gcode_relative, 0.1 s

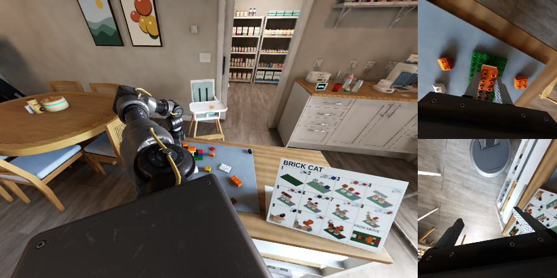R 363 -133 369, 0 0 -100, 0 100 0, 110. L 165 766 76, 0 1 -100, 33 94 1, 31. Base. Head 67 39. Camera 82 74 692, 30 72 -63, 92 -39 0

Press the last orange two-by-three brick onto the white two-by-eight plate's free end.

T2 G91 G1 X0.0 Y0.0 Z0.0 A0.0 B0.0 C0.0 S0.0
